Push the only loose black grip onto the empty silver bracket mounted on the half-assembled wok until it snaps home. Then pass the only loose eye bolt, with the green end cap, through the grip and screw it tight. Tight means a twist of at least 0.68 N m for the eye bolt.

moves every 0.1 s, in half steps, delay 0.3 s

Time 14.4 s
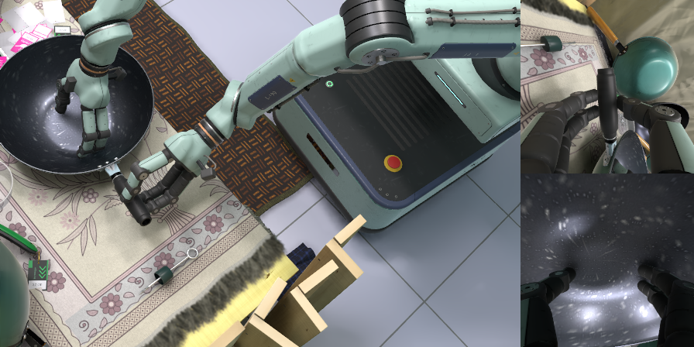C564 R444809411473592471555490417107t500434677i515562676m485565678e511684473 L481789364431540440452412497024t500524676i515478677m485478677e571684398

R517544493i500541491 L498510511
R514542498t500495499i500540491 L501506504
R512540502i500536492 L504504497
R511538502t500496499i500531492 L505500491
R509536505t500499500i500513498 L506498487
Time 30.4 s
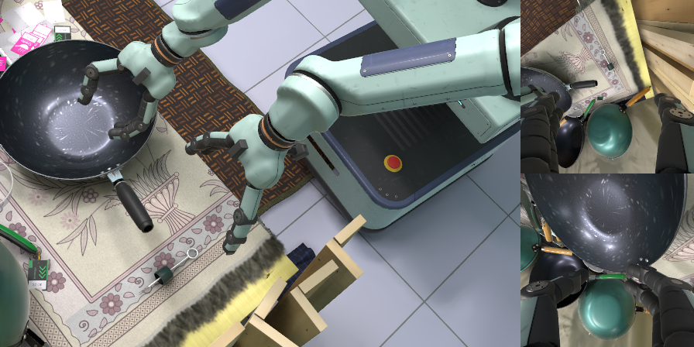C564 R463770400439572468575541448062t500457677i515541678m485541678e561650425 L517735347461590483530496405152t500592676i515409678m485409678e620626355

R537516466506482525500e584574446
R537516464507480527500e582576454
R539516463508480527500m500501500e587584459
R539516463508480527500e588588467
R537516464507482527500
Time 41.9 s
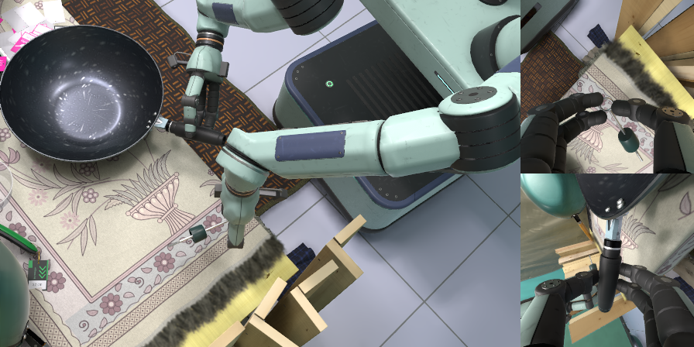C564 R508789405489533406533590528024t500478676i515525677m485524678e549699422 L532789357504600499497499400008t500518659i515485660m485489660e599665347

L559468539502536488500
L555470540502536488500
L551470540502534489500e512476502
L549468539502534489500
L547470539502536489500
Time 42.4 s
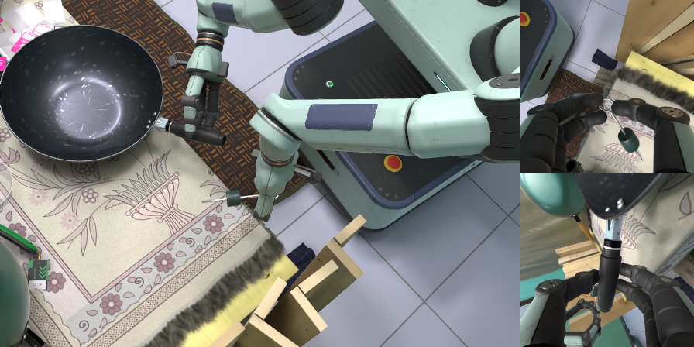C564 R508789405489533406533590528024t500478676i515525677m485524678e549699422 L550780368512599497465502406008t500518659i515485660m485489660e605655346

L539472540502534489500
L519486540501528492500
L496500535501520494500
L482512525501512496500
L476516516
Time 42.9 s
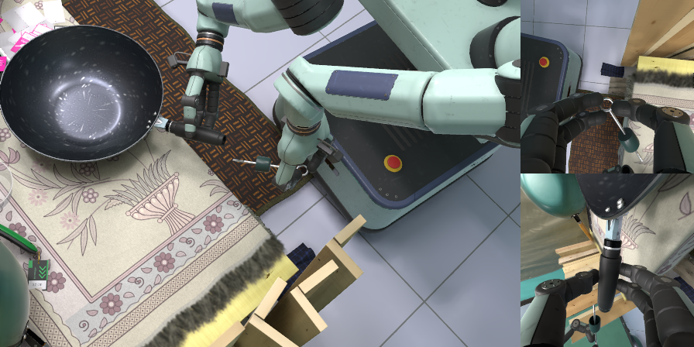C564 R508789405489533406533590528024t500478676i515525677m485524678e549699422 L563772379519598494437507423008t500518659i515485660m485489660e607647348

L485510507t500498499
Le495510497
hold
Rt500525489m500475489
L500500500
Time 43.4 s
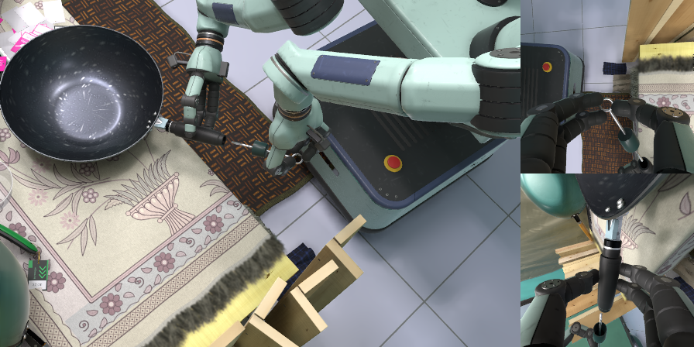C564 R508789405489533406533590528024t500478676i515525677m485524678e549699422 L559774385522597492430510430008t500518659i515485660m485489660e602651352

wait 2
L490504502500502498500
L481510505499504496500
L475512508
L473510510500502498500
L473508510
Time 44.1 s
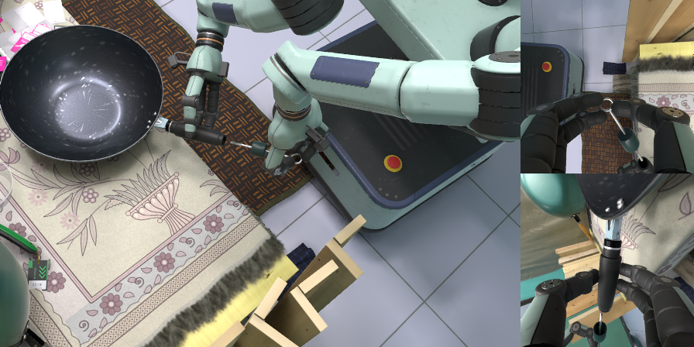C564 R508789405489533406533590528024t500478676i515525677m485524678e549699422 L559774385522597492429510430008t500518659i515485660m485489660e601652351

L473508510
L471508509
L471508511
L473508510
L473508510500500502500
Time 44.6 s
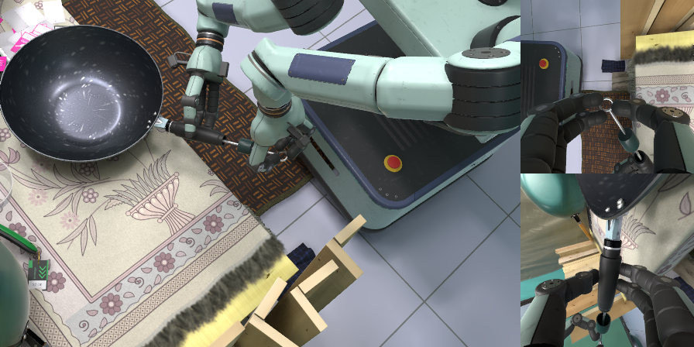C564 R508789405489533406533590528024t500478676i515525677m485524678e549699422 L552777387524597491428512431008t500518659i515485660m485489660e595657355

L477506508
L481504507
L485504507
L483504507
L475508510e486520512
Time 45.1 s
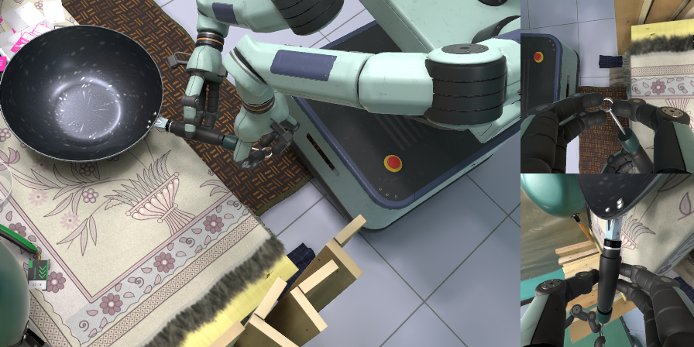C564 R508789405489533406533590528024t500478676i515525677m485524678e549699422 L544779390524597491429511431008t500518659i515485660m485489660e591661359

L466510514e481528517
L464512514
L465510512
L479506508
L492502503
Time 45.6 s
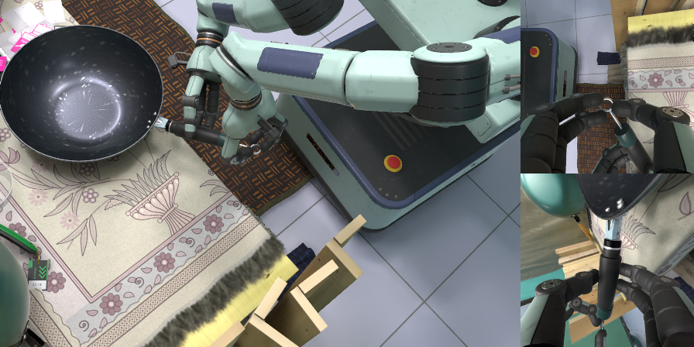C564 R508789405489533406533590528024t500478676i515525677m485524678e549699422 L538781392524597492429512431008t500518659i515485660m485489660e587665363

hold
hold
hold
L498500500
L494500503
L492500503500500498500
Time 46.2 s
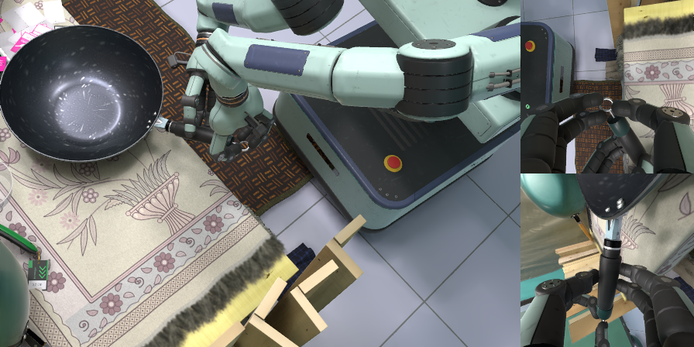C564 R508789405489533406533590528024t500478676i515525677m485524678e549699422 L533783394523597491428511431008t500518659i515485660m485489660e584668366

L494500503
L494502501
L492502503
hold
Rm500474488
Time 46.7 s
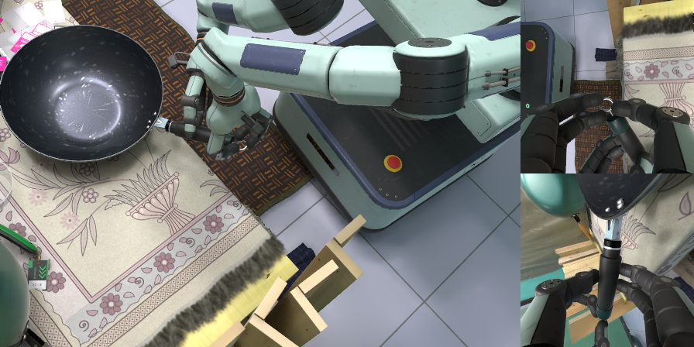C564 R508789405489533406533590528024t500478676i515525677m485524678e549699422 L532783394524597491429512431008t500518659i515485660m485489660e583669367

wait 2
L502498500
L506498499
hold
L502498500498500498500
L498498500
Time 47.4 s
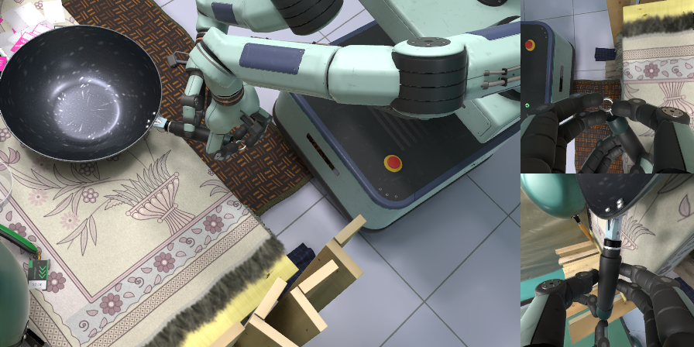C564 R508789405489533406533590528024t500478676i515525677m485524678e549699422 L532783394524597491429512431009t500518659i515485660m485489660e583669368

L496500501
L496500501
L496500503
L496500503
hold
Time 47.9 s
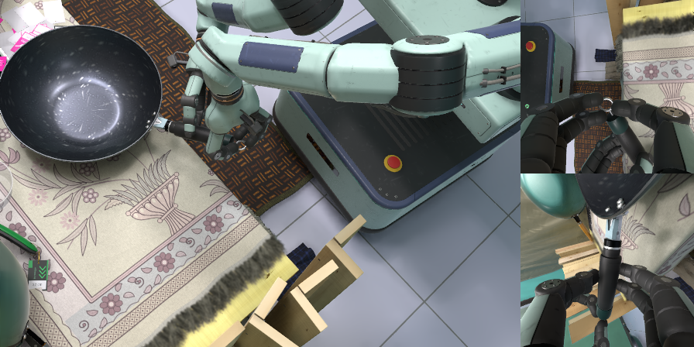C564 R508789405489533406533590528024t500478676i515525677m485524678e549699422 L532783394525596490429512431009t500518659i515485660m485489660e583669368

hold
L502500500
L504498499
L506498499502500502500
L504500499503500506500
L500502500
L496500501
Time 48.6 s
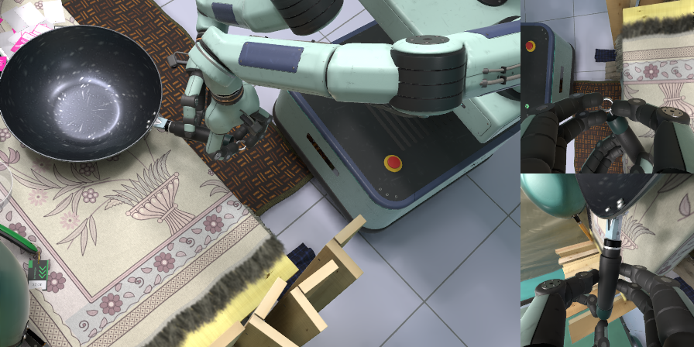C564 R508789405489533406533590528024t500478676i515525677m485524678e549699422 L532783394525596490429512431009t500518659i515485660m485489660e583669368

L494500501
L496500501
hold
L498500502
hold
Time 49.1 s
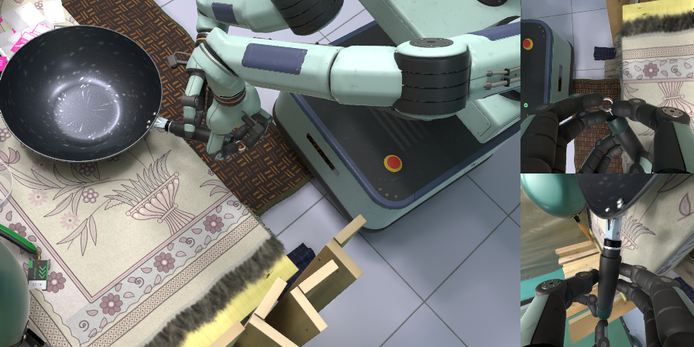C564 R508789405489533406533590528024t500478676i515525677m485524678e549699422 L532783394523597492428511431009t500518659i515485660m485489660e584669367

hold
L502500500
L506498499
L504498497499500496500
L500496498497500492500
L496498501497500492500
L496500503
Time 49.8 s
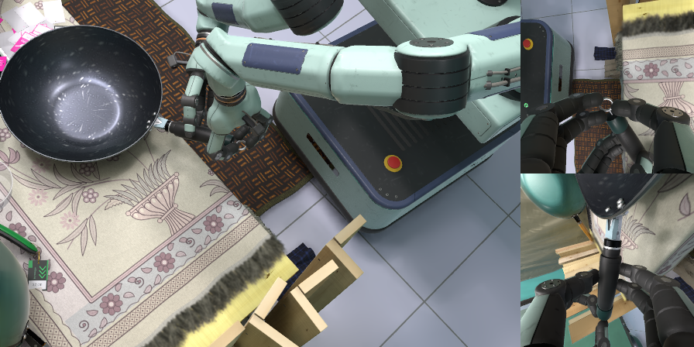C564 R508789405489533406533590528024t500478676i515525677m485524678e549699422 L532783394523597492428511431009t500518659i515485660m485489660e584669367

L496502503
L494500503
hold
hold
hold
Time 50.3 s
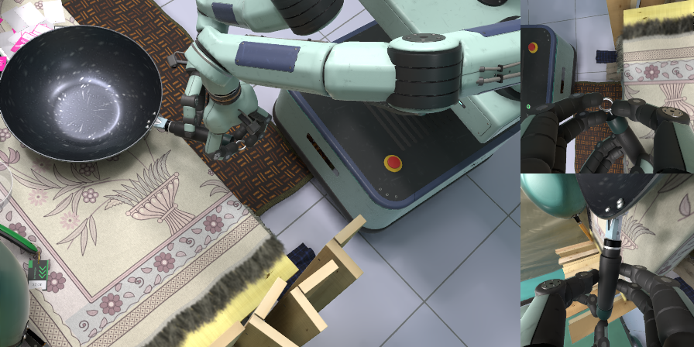C564 R508789405489533406533590528024t500478676i515525677m485524678e549699422 L532783394527596490429513431009t500518659i515485660m485488660e582670370

L500498500
L504498499500500502500
L506500497503500506500
L504504497504500510500
L500502500503500508500
Rt500524490m500473488 L498500502
L496500501
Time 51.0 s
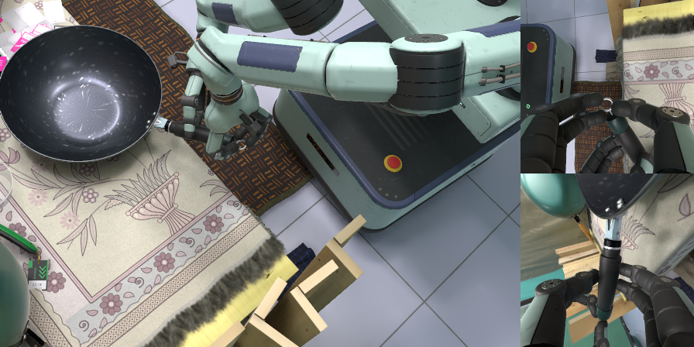C564 R508789405489533406533590528024t500478676i515525677m485524678e549699422 L532783394525596491429512431009t500518659i515485660m485489660e583669368

L494502501
hold
hold
hold
L500500500
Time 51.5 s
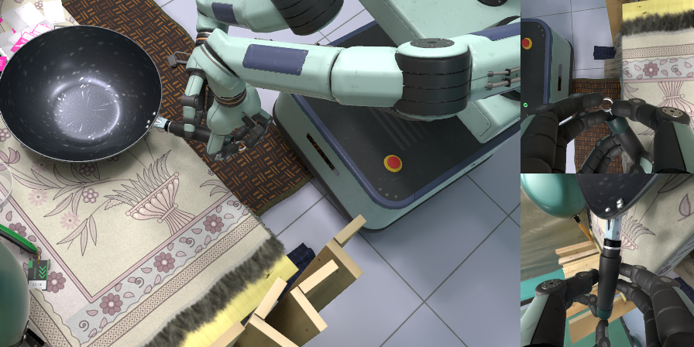C564 R508789405489533406533590528024t500478676i515525677m485524678e549699422 L532783394522597492428511431009t500518658i515485660m485488660e584669367

L504498499
L504498499498498498500
L502496500497496494500
L498498502497498494500
L496500503
L496502503
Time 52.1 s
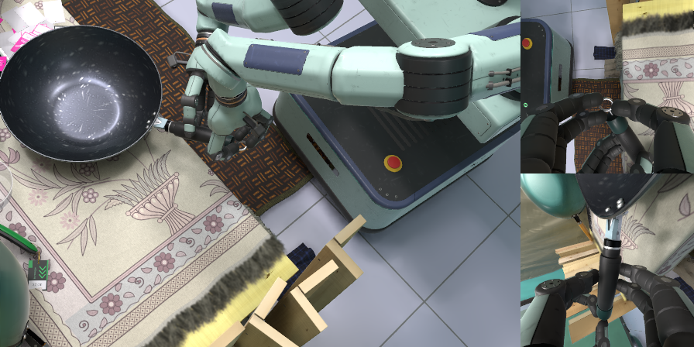C564 R508789405489533406533590528024t500478676i515525677m485524678e549699422 L532783394522597492429510431009t500518659i515485660m485489660e584668367

L494500501
hold
L496502503
hold
hold
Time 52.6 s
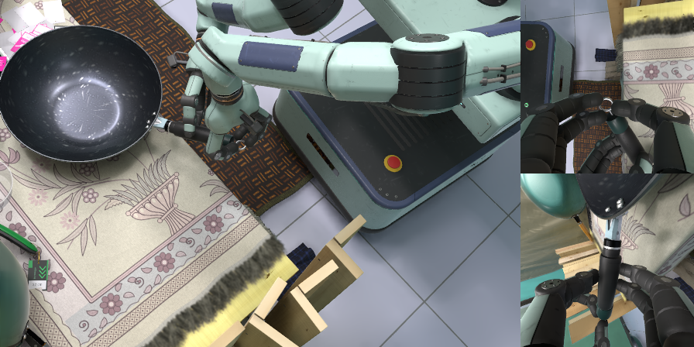C564 R508789405489533406533590528024t500478676i515525677m485524678e549699422 L532783394525596491429511430009t500518659i515485660m485488660e583669369

L500500500
L504498499e503504491
L504498497502502500500e504504489
L502500498502504500500
L498500500
hold
L496500501
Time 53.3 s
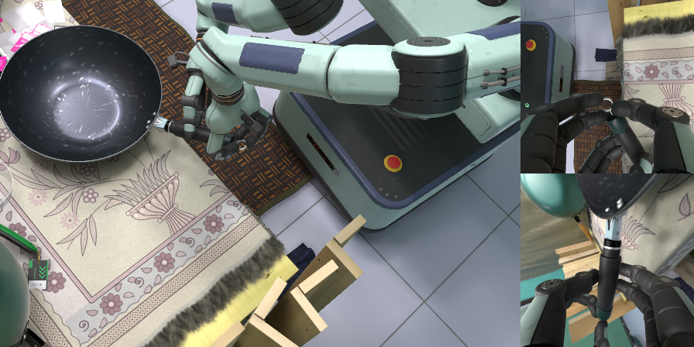C564 R508789405489533406533590528024t500478676i515525677m485524678e549699422 L532783394525596491429512431009t500518659i515485660m485489660e583670367

L494502501
hold
hold
hold
L500500500
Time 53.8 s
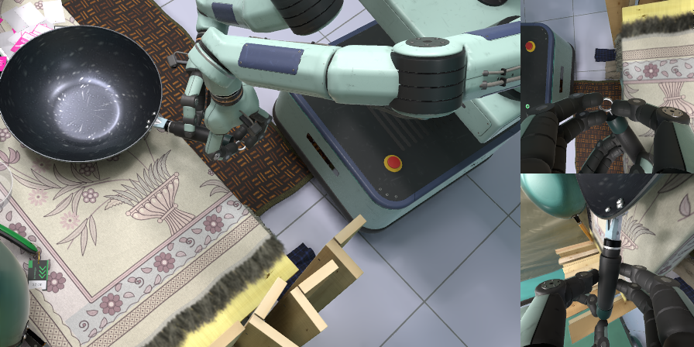C564 R508789405489533406533590528024t500478676i515525677m485524678e549699422 L531783394525596491428512432009t500518659i515485660m485488660e583670368

L504498499
L506500499500498502500
L504500501500496502500
L498500502500496502500
L496500503
L496500501
L494500501
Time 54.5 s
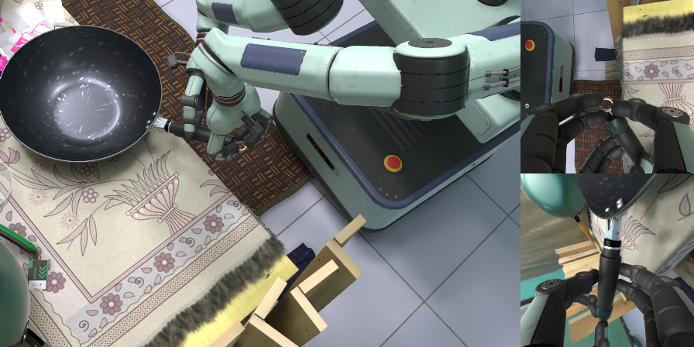C564 R508789405489533406533590528024t500478676i515525677m485524678e549699422 L532783394524597492429511431009t500518659i515485660m485489660e584669367

hold
L496502503
hold
hold
L500500500
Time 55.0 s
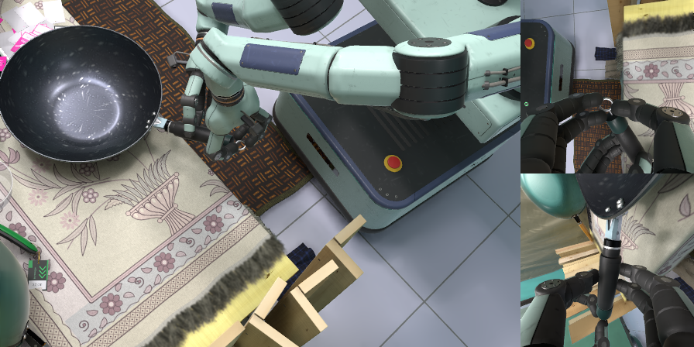C564 R508789405489533406533590528024t500478676i515525677m485524678e549699422 L532783394524597492429511430009t500518659i515485660m485488660e583669367

L504498499
L504500497500502500500
L502500498500502502500
L500500500500502502500
L498500500
L494500501
L494500503
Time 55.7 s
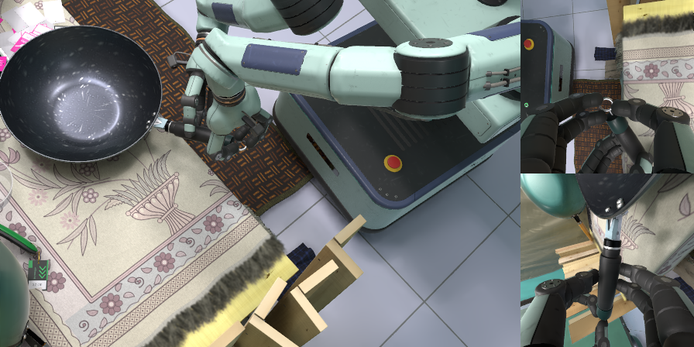C564 R508789405489533406533590528024t500478676i515525677m485524678e549699422 L532783394523597492429511431009t500518659i515485660m485489660e584669367

hold
hold
hold
L500500500
L504498499
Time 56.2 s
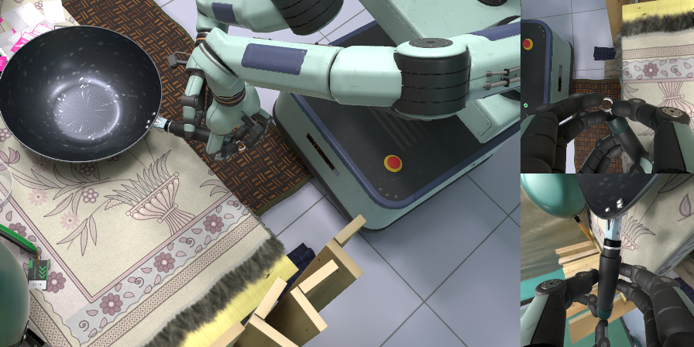C564 R508789405489533406533590528024t500478676i515525677m485524678e549699422 L532783394523597491428511431009t500518659i515485660m485488660e584669367

L504498499500498500500
hold
L498500500
Ri500478493m500473487 L496500501
L496502503
L496502503
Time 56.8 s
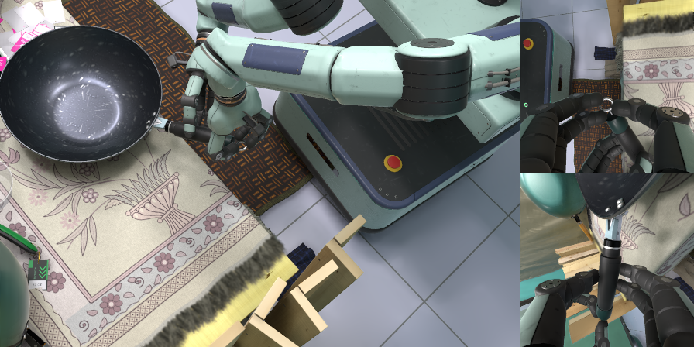C564 R508789405489533406533590528024t500478676i515525677m485524678e549699422 L532783394523597492429511431009t500518659i515485659m485489660e584668367

hold
L496500503
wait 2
L500500500
L502500500
L502498500
L502498500500500498500
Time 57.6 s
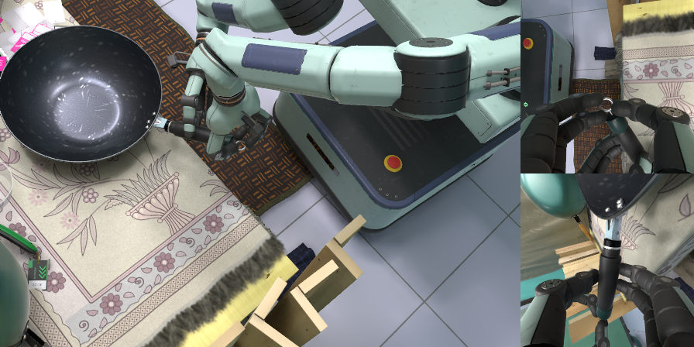C564 R508789405489533406533590528024t500478676i515525677m485523678e549699422 L532783394523597492429511431009t500518659i515485660m485488660e584669367

L500500500
L496500501m500501500
L496500501
L496500503
L496502503
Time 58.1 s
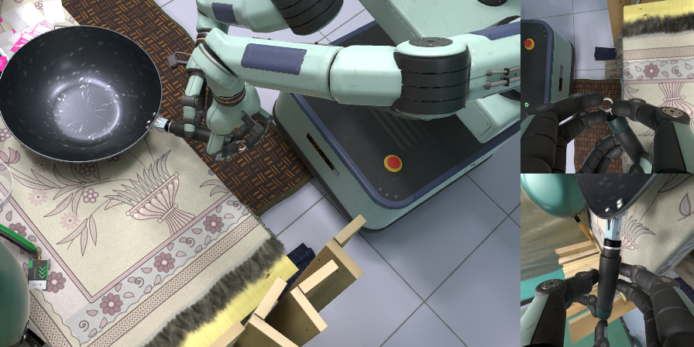C564 R508789405489533406533590528024t500478676i515525677m485524678e549699422 L532783394523597492429511431009t500518659i515485660m485489660e584669367

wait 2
L500500500
L502498500
L502498498500502500500
hold
L500500500500502500500
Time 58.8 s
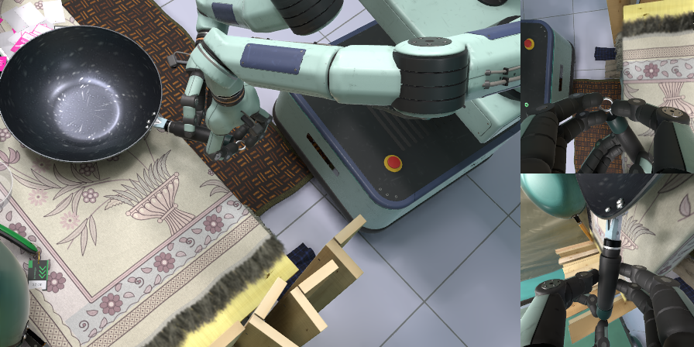C564 R508789405489533406533590528024t500478676i515525677m485523678e549699422 L532783394523597492429511431009t500518659i515485660m485488660e584669367

L498502500
L496502503
hold
L496500503
hold
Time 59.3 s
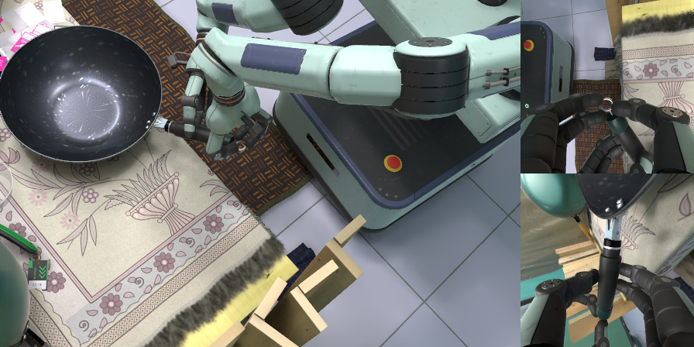C564 R508789405489533406533590528024t500478676i515525677m485524678e549699422 L532783394523597491428511432009t500518659i515485660m485488660e584669367

hold
L500500500
L502500500
L504500499
L502500500500500502500
L500500500
L498500500
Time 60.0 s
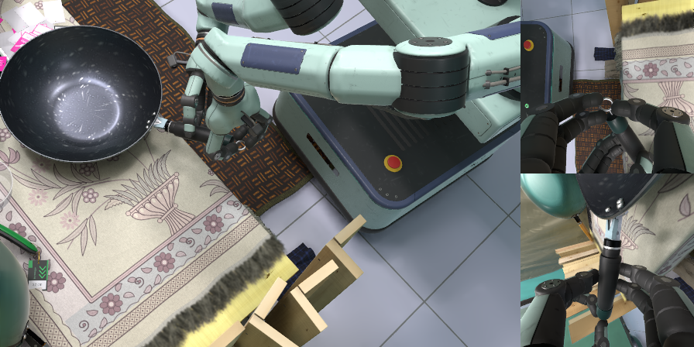C564 R508789405489533406533590528024t500478676i515525677m485523678e549699422 L532783394523597491428511432009t500518659i515485660m485489660e584669367

L496502501
L496502503
L496500503
hold
hold
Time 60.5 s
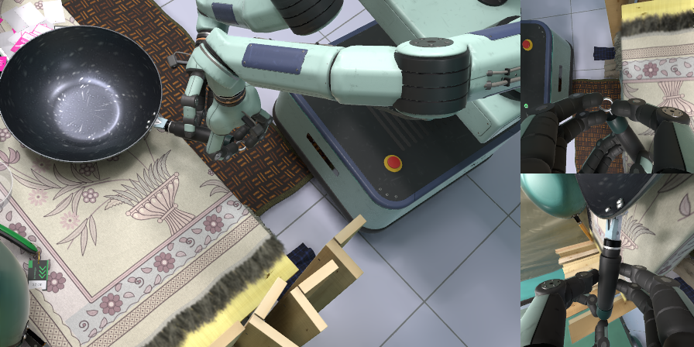C564 R508789405489533406533590528024t500478676i515525677m485524678e549699422 L532783394522597492428511432009t500518659i515485660m485488660e584669367

L500500500
L502500500
L502498500500498498500
L502498500497498496500
L498498502497498496500
L496500503
hold
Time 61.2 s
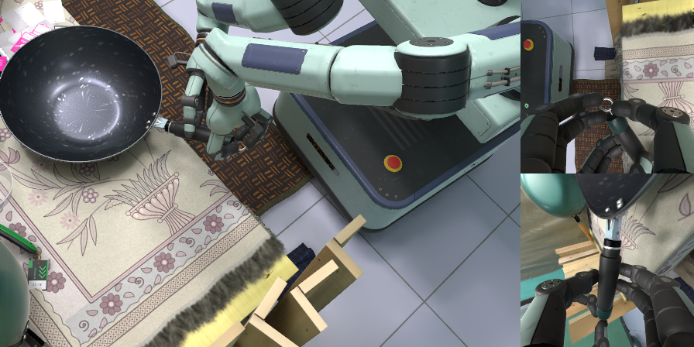C564 R508789405489533406533590528024t500478676i515525677m485523678e549699422 L532783394523597492428511431009t500518659i515485660m485489660e584669367

L496502501
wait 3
L500500502
L504498499
L504498499500500498500
hold
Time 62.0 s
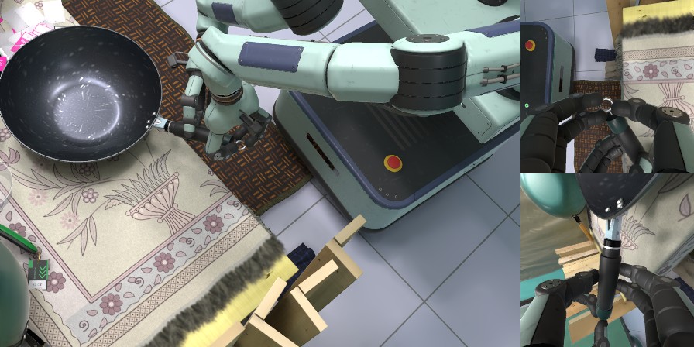C564 R508789405489533406533590528024t500478676i515525677m485523678e549699422 L532783394525596491429511431009t500518659i515485660m485488660e583669369

L498500500500500498500
L496502501
L496502503
L496500503
hold
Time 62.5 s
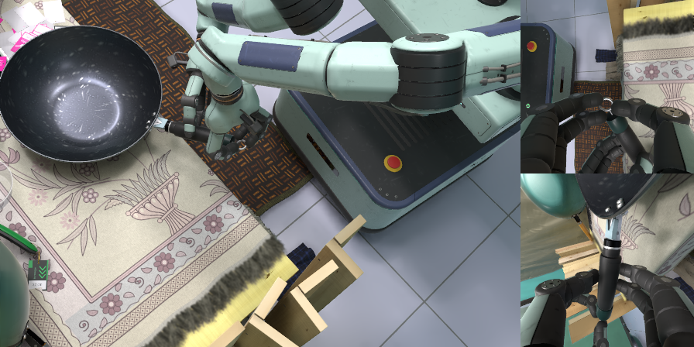C564 R508789405489533406533590528024t500478676i515525677m485523678e549699422 L532783394526596491429512431009t500518659i515485660m485489660e583669369

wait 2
L500500500
L504500499500500502500e506500489
L504502497503500506500
L504504499504500510500
Rt500523491m500472486 L500502500503500508500
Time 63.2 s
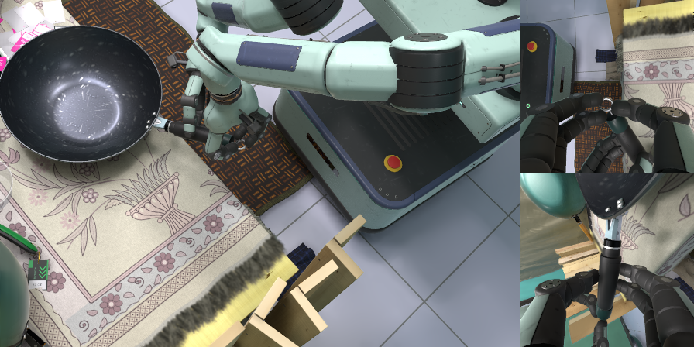C564 R508789405489533406533590528024t500478676i515525677m485523678e549699422 L532783394526596490429512431009t500518659i515485660m485489660e582669369

L498500500
L496502501
L496502503
hold
hold
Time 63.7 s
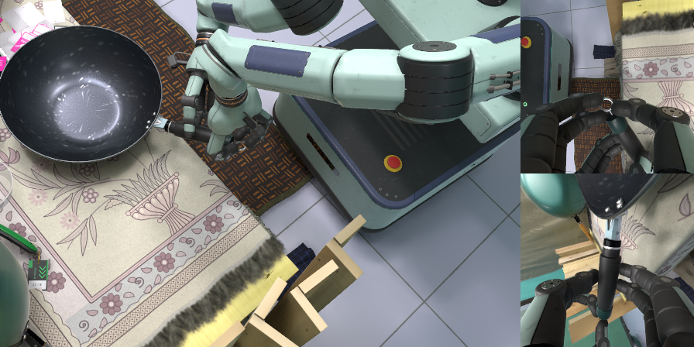C564 R508789405489533406533590528024t500478676i515525677m485523678e549699422 L532783394521598493428510431009t500518659i515485660m485488660e585669365

hold
L500500500
L502500500t500499500m500502499
L502500500
hold
L500496502497498496500
L500494502497496494500
L500496502497498496500
hold
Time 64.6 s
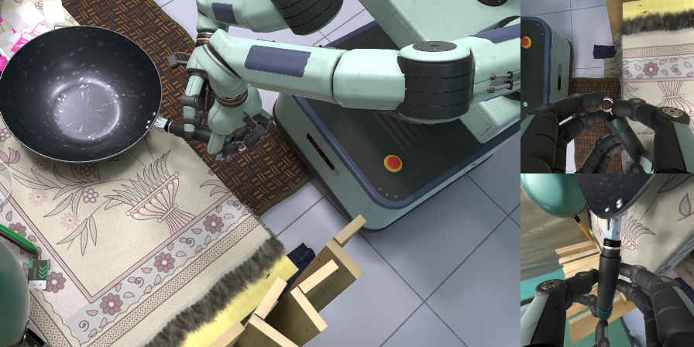C564 R508789405489533406533590528024t500478676i515525677m485523678e549699422 L532783394521598493428510431009t500518659i515485660m485489660e585668365

hold
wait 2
L498500500
L498502500
L498502502
L496502503
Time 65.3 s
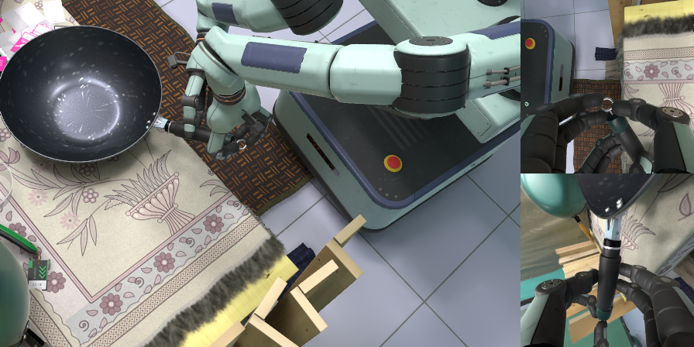C564 R508789405489533406533590528024t500478676i515525677m485523678e549699422 L532783395524597491430511430009t500518659i515485659m485489660e584669367

hold
Lt500498499
L496504501
hold
hold
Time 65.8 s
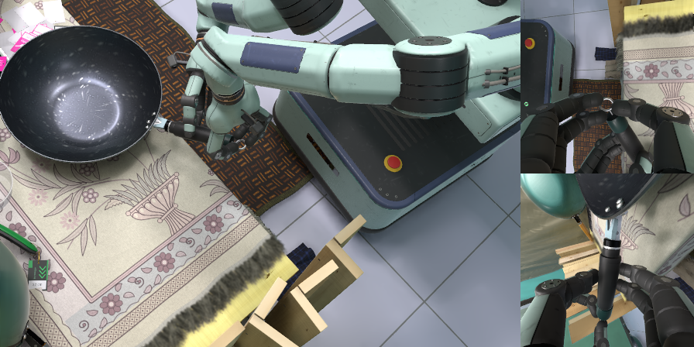C564 R508789405489533406533590528024t500478676i515525677m485523678e549699422 L532783395524597491429511430009t500518659i515485659m485489660e583669368

L498504502
hold
L496504503
hold
hold
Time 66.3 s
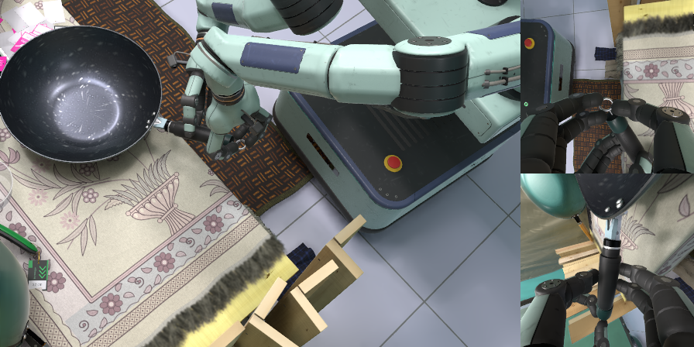C564 R508789405488533406533590528024t500478676i515525677m485523678e549699423 L532783395524597491429511430009t500518659i515485659m485488660e583669368

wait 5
L500502500
L502500500
R502498498 L504500499
L504500499
hold
hold
hold
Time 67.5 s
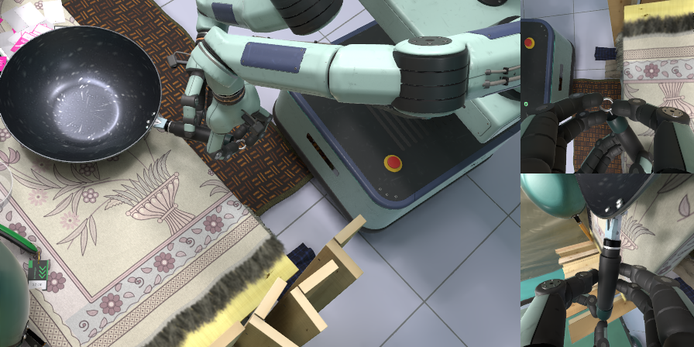C564 R508789405489533406533590528024t500478676i515525677m485523678e549699423 L532783395523597491429511430009t500518659i515485659m485489660e583669367

hold
hold
L502500500i500502499
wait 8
Lt500499499i500501499m500501499
Lt500501500i500501500m500501500
L500500500500500502500i500499500m500499500
Lt500501500
Lt500501500i500498500m500498500
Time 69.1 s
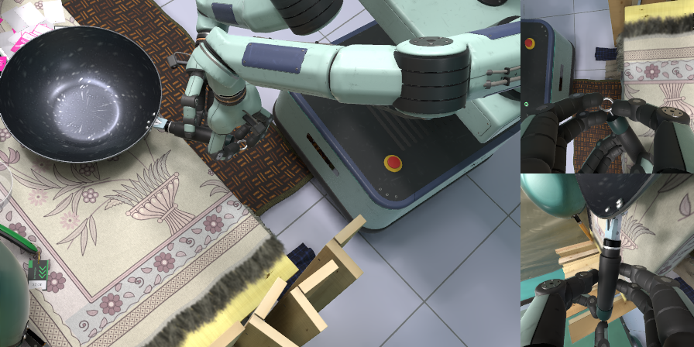C564 R508789405489533406533590528024t500478676i515525677m485523678e549699422 L532783395523597491430511430009t500518659i515485659m485489660e584668367

Lt500501500
Lm500498500
Lt500499500m500496500
hold
hold
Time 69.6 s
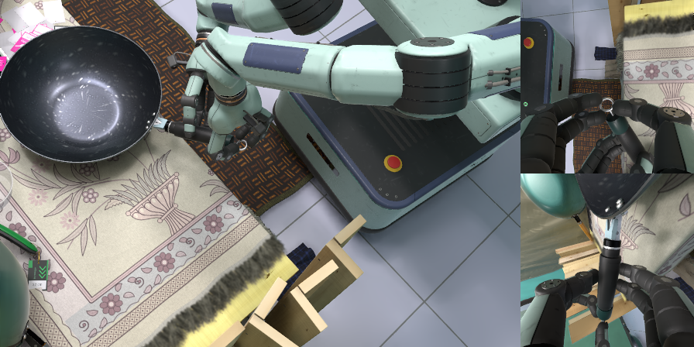C564 R508789405489533406533590528024t500478676i515525677m485523678e549699423 L532783395523597492429510430012t500520659i515483660m485487660e584668367

L502500500500498500500t500499500
hold
L502500500500498500500
hold
hold
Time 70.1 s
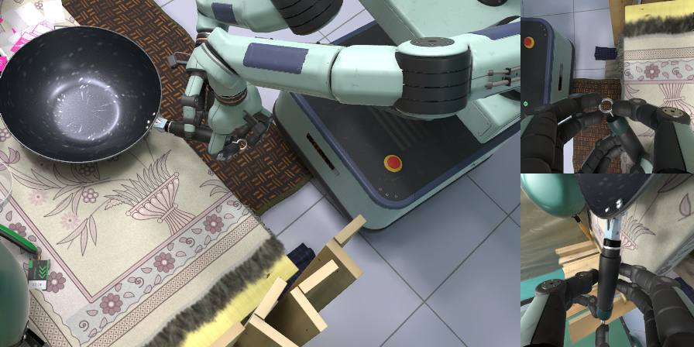C564 R508789405489533406533590528024t500478676i515525677m485523678e549699423 L533783395523597492430510429013t500518659i515483660m485484660e584668367

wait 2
L500500500500504502500t500496500i500503500m500504500
L500500498503506504500t500495500i500505500m500505500
L500500498t500500499m500501500
L500500500500502500500t500498498i500500499m500501499
Lt500496496i500501498m500502498
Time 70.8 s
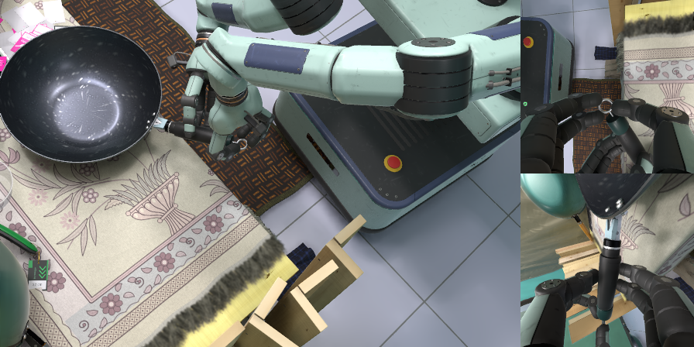C564 R508789405489533406533590528024t500478676i515525677m485523678e549699423 L533783395522597492429510430011t500517660i515484660m485484660e584668366

L500500500t500494496i500502498m500503498
Lt500494497
hold
Lt500495498
hold
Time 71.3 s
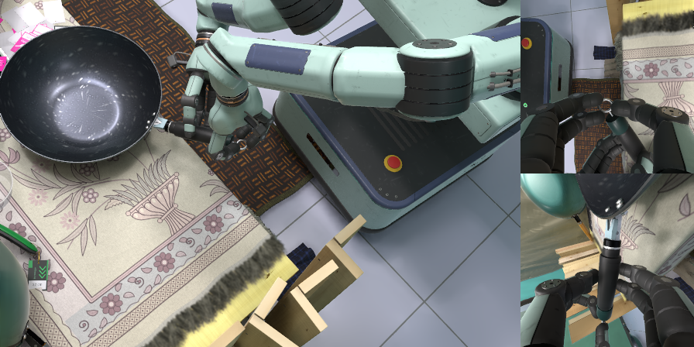C564 R508789405489533406533590528024t500478676i515525677m485523678e549699423 L532783394521597492428510431010t500517659i515485660m485485660e585668366

hold
L502498500
L502498500500500498500
hold
L500500500500502498500
